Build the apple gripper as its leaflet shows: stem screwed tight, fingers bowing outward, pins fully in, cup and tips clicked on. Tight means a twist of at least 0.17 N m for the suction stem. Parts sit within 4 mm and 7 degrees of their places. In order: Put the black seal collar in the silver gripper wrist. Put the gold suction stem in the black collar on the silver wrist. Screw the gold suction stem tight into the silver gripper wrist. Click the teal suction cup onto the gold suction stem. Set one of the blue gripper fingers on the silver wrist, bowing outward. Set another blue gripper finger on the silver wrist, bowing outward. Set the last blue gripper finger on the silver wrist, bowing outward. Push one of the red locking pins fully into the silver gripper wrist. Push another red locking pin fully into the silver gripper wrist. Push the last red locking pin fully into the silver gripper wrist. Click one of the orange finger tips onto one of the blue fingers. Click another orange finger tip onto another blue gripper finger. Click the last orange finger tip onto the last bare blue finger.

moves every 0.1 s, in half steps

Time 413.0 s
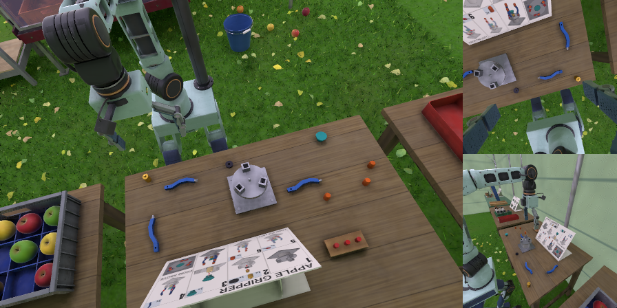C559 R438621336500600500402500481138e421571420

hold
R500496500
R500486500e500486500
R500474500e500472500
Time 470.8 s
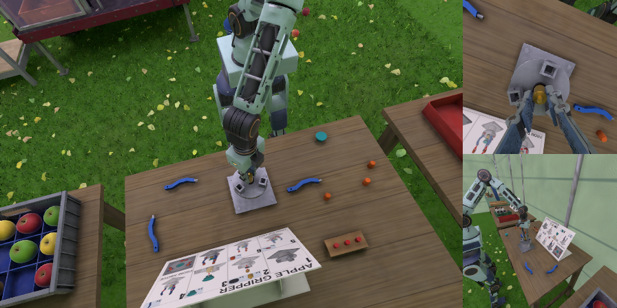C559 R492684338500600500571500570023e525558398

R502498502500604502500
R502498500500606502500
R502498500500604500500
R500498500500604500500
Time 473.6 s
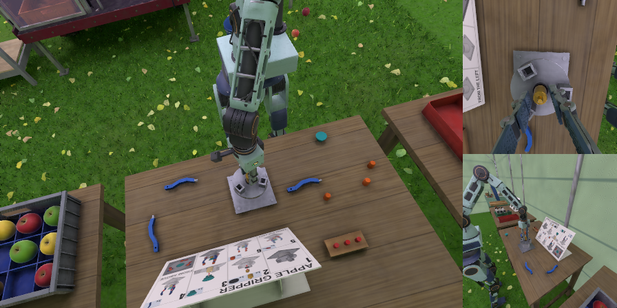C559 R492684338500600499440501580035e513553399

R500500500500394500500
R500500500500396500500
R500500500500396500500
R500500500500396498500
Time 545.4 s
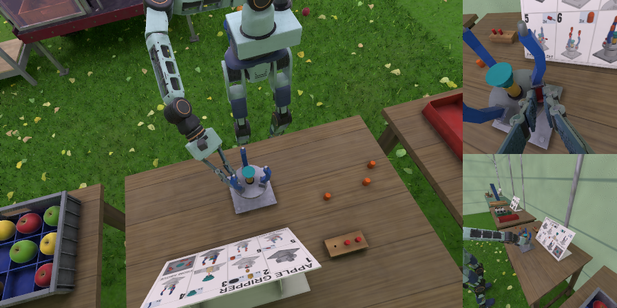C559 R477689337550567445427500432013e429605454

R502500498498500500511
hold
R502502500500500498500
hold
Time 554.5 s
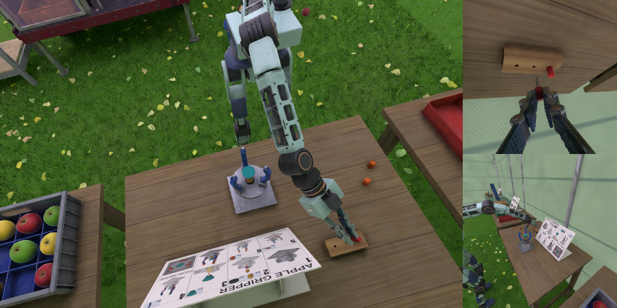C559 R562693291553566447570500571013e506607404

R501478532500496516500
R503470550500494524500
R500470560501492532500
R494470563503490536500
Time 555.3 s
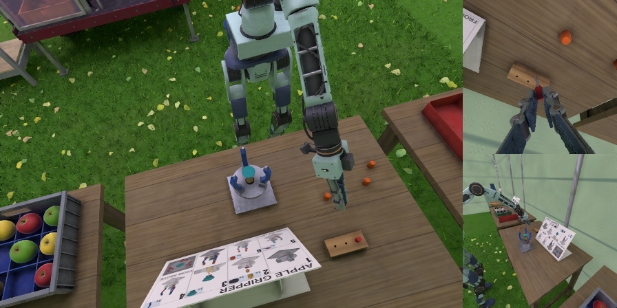C559 R558683315525585453553528580013e524576418

R473500551507488535500
R473500551508488537500
R474500549508488537500
R475500551510488537500
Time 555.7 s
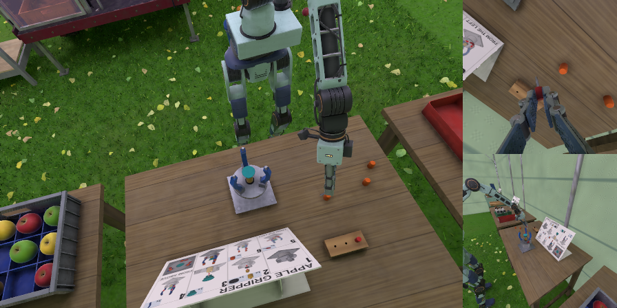C559 R552683326506591459536537586013e536571426

R473500551509488535500
R471500549511486535500
R473500549511486535500
R470500547513488535500e538500522
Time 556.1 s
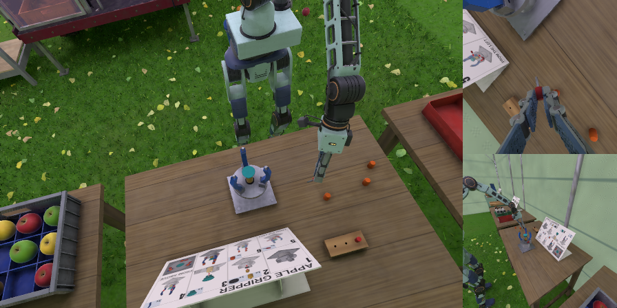C559 R547683335489593464520537591013e546569433

R466500545513488535500e534504519
R462500542515486533500
R457500538515486533500
R451500535515488535500
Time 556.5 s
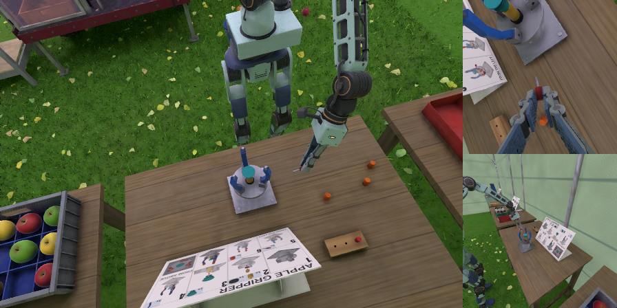C559 R537682345468590472500530596013e552570437

R447500531517488535500
R442500528517488533500
R438500524517488531500
R434500522519488530500
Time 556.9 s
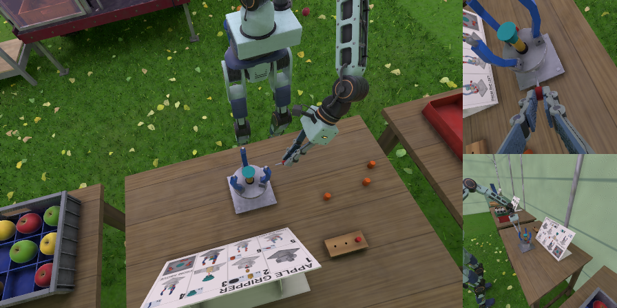C559 R524683351449583479485516598013e557573437

R434502520519490530500
R433514516516492525500
R435526510514492519500
R450532503509496511500
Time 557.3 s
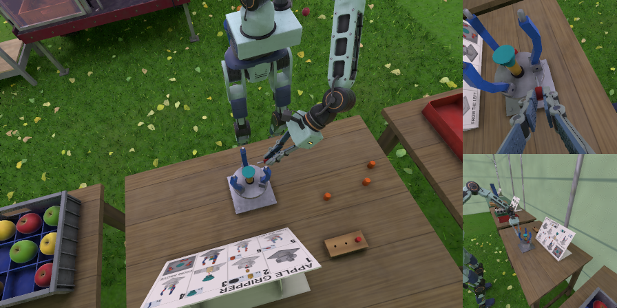C559 R510686354436576484478501597013e559579434

R468530499
R486516497
hold
hold
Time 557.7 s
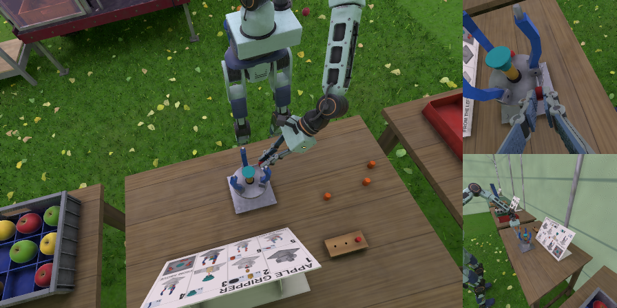C559 R507689353436575485478500597013e559582431

R502500500
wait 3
R502500498
hold
R500500500
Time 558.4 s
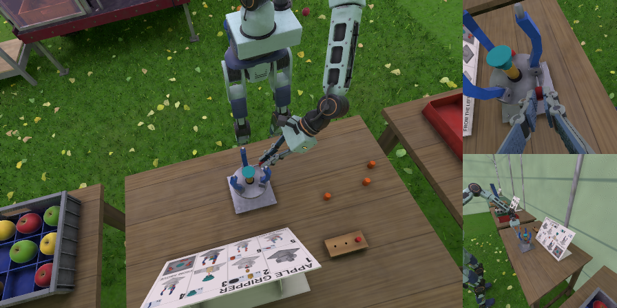C559 R507689353436575485478500597013e559582431

hold
hold
R490500501500498502500
R482500500
R480500498
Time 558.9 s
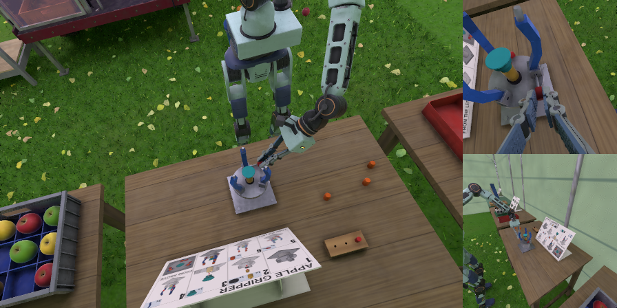C559 R506689353435575484477500597013e559582431

R480498496
R478500496
R478500496
R475500494
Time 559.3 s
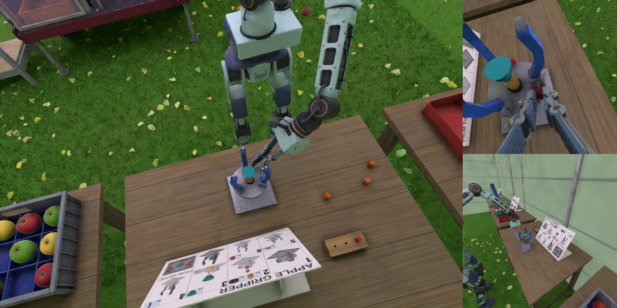C559 R502689352435575484477500597013e557582430

R478500496500500500500
R486500497
hold
hold
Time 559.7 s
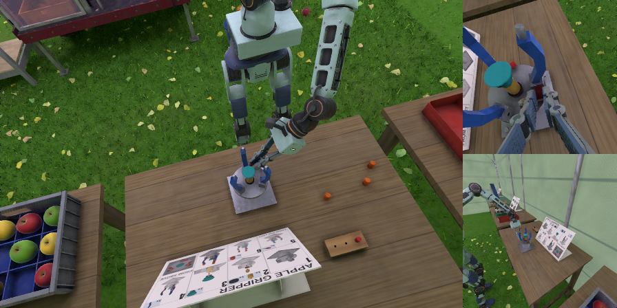C559 R499689352436575484476500597012e555581429

R494500499
R496500498498500502514
R496500500498500502511
hold
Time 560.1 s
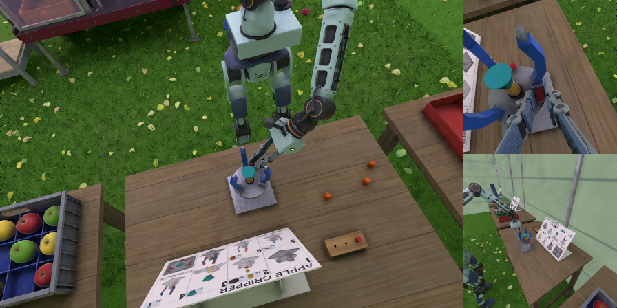C559 R498689351435575484477501597023e556581429

hold
hold
hold
R514486503
R531472505500500498500
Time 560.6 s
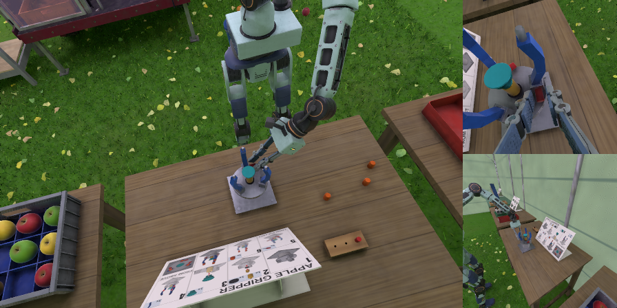C559 R499688352435574484477501597024e556581430

R553468507493504491500
R565476506486510483500
R570486501482512480500
R568496498480514476505
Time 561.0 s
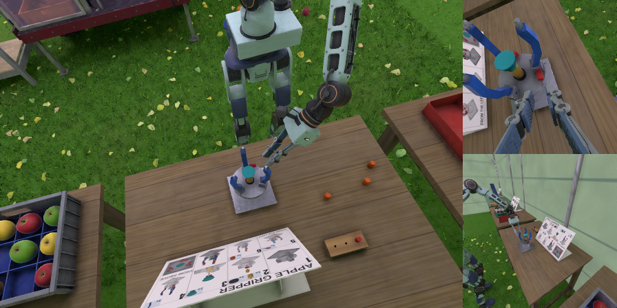C559 R511683353441579481481510598024e558574436

R562500492479516474500
R557502485479516474500
R552502477479516474500
R550502473481516472507
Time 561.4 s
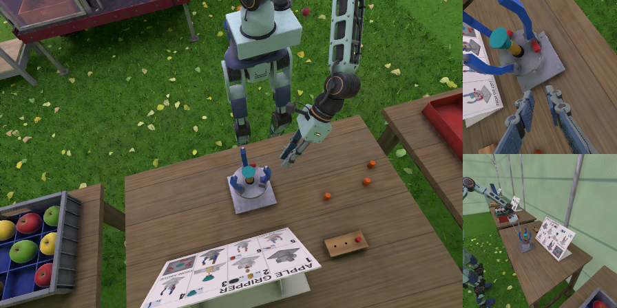C559 R526683350456586473498529596024e557571439

R546500474483516471500
R546500472483516469505
R546500472483516471500
R546500472483516471503
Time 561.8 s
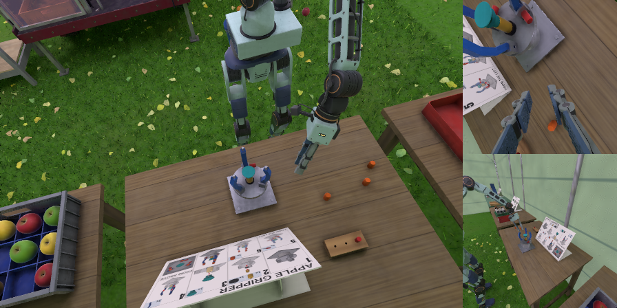C559 R536683344471590467517539591033e554569438

R547500471485518469500
R546500474487518469500
R544500472487516469500
R544500472487516469504
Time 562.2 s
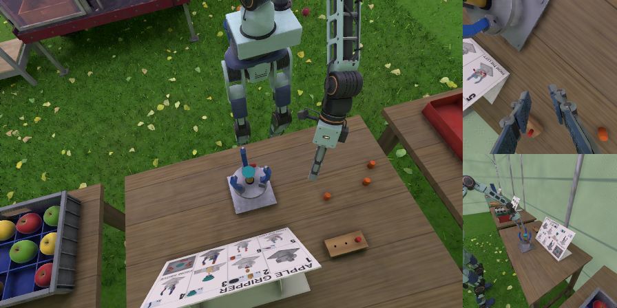C559 R546683338487591461538541583036e550568436

R543500468489516469500
R541502466489516469500
R534502461491516467500
R532502457491516467500
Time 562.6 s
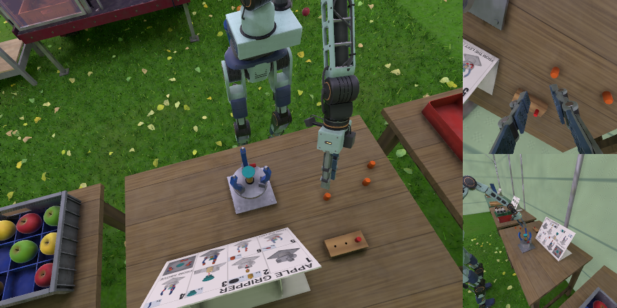C559 R555683331503589454558536574040e544568432

R527502451493516467500
R525504447493516467505
R521504442493516467500
R516504440495514466500e427530453
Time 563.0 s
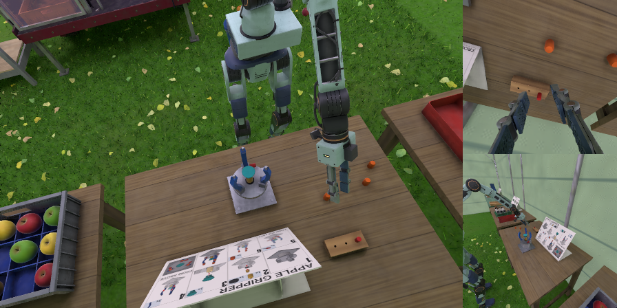C559 R560684320518584449574523564044e534572424

R516504436495514464497e423538453
R512506435495514464500e429548454
R515524442497510470500e444558457
R515538450498508478500e456566458
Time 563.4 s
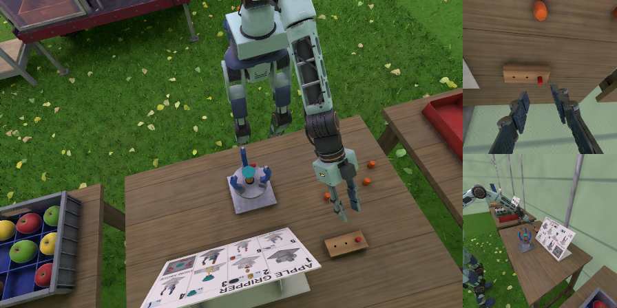C559 R564686306532577445583505555042e521582414

R511544467499504486500e473558468
R506538483e486540481
R504522496
R502508500
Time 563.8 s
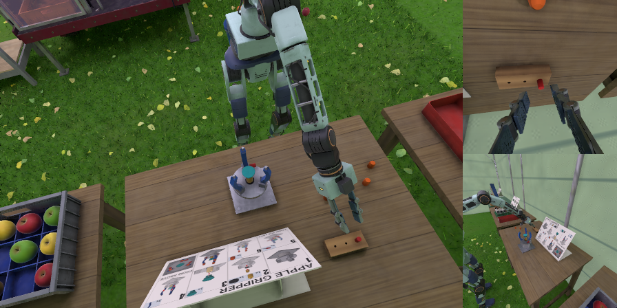C559 R565693301536574444584500554042e518591409

hold
hold
R509516489500500500490
R518532476500500500485
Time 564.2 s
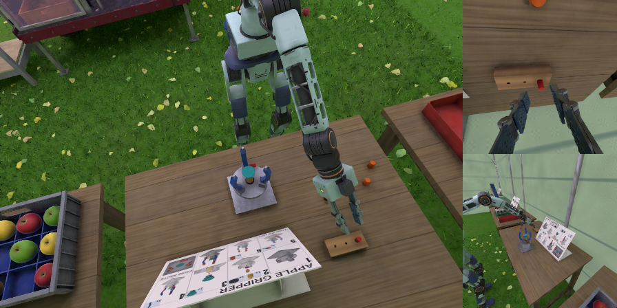C559 R567696300536574444584500554037e519593409

R521540472
R519538472
R516530476
R512524481
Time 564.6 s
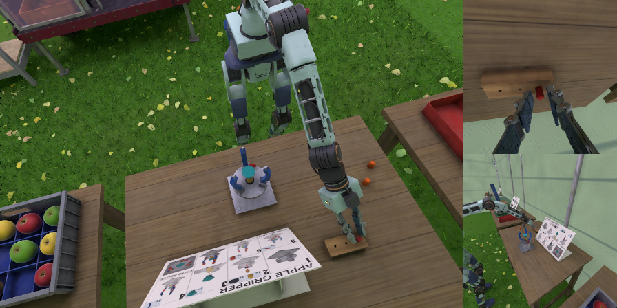C559 R571703294536575444584500554027e525605406

R507514489
hold
hold
R500500500500500500473
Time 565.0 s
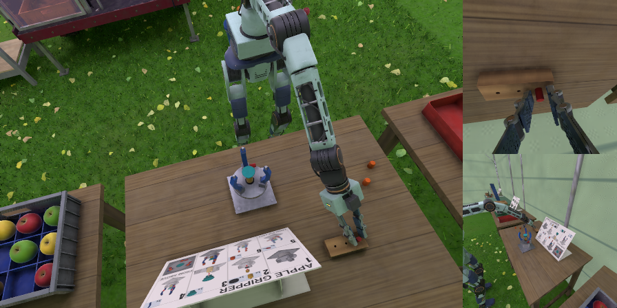C559 R571704293536574444584500554027e526608406

hold
R500500500
hold
hold
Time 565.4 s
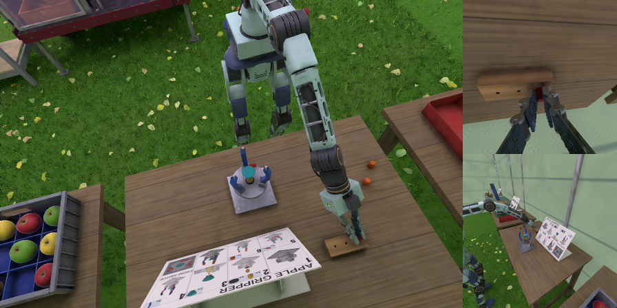C559 R571704293536574444584500554012e526608406

hold
R500498500
R500486498
R500472498
R500462500
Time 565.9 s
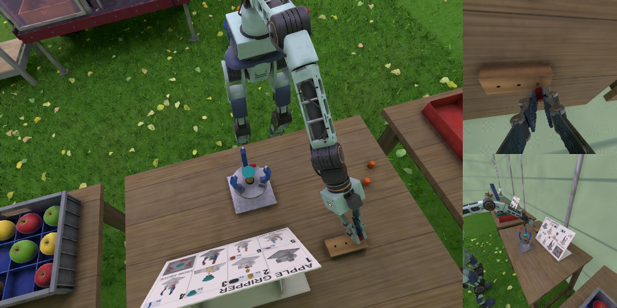C559 R571700293536574444584500554012e526606406

R500458502
R500460502
R500466500
R500482500
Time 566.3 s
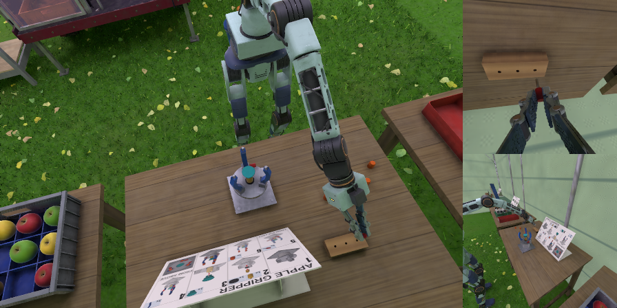C559 R571692293536574444584500554012e526600408

hold
hold
R495498507497496506500
R485496515493490513500
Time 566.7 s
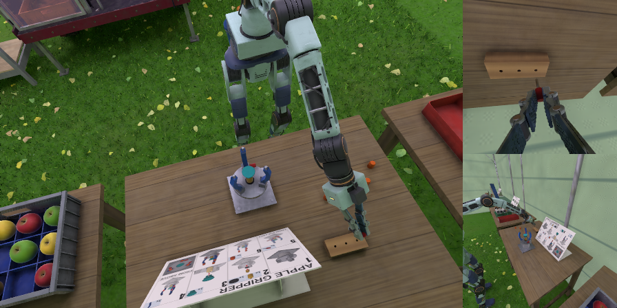C559 R570692294535575443583504556012e526599408

R478494524490484519500
R473496531488480525500
R469496533489478529500
R467496535489478529500
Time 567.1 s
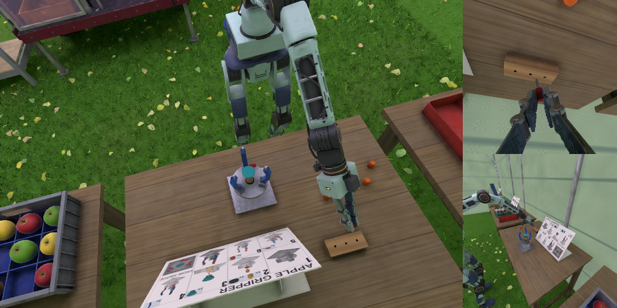C559 R564691301529575441571524566012e523590411

R467496535489478529500
R469494535491478531500
R469494533491478531500
R469496533491478531500
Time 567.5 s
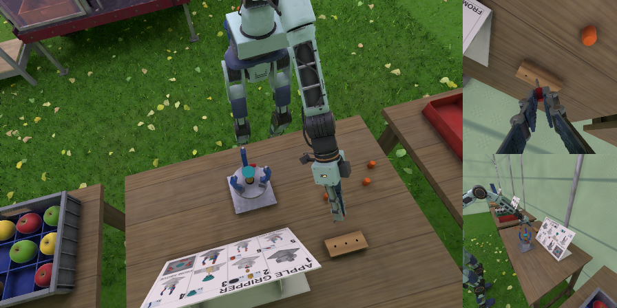C559 R557690308522576439552544573012e522581415

R467496535491476531500
R469494535493476531500
R469496535493478531500
R469496533493480531500
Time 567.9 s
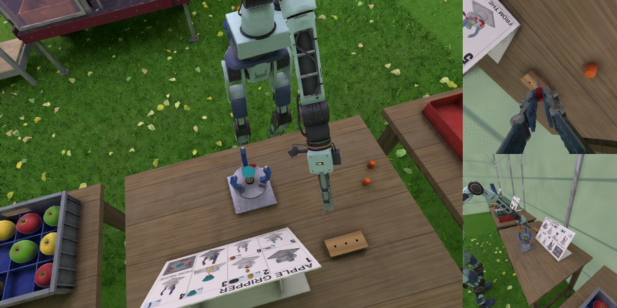C559 R550689316516576437527559577012e523574419

R467496533493478533500
R467494533495478533500
R467496535495478531500
R467494535495478531500
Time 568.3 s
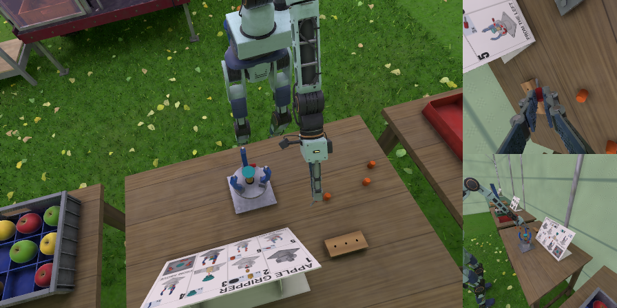C559 R543688323509575435498566575012e527569424

R467496533495478533500
R469494533497478532500
R469494533497478532500
R469494533497480532500e545490528
